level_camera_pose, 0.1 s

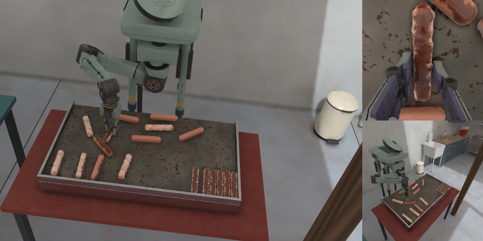R -219 1257 1279, 0 100 0, -97 0 25, 28. Base. Camera 1284, 6 68 73, 100 -9 0
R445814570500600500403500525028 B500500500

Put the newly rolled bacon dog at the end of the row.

R445809570500600501403500525025
